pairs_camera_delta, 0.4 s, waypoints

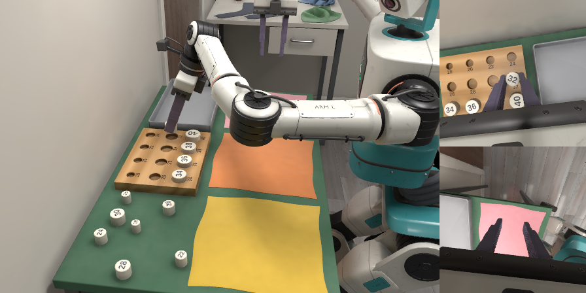R 165 -300 1310, -2 88 48, 99 7 -10, 50. L -128 -60 1095, -34 76 55, 12 -54 83, 31. Base. Camera 1468, 0 -83 -55

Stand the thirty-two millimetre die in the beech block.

R: position x=+0 y=+0 z=+0 | L: position x=+0 y=+12 z=+11 rotation rx=+0.1 ry=+0.1 rz=+0.1 grip=-5 | base forward=+0 left=+0 turn_left=+0.0
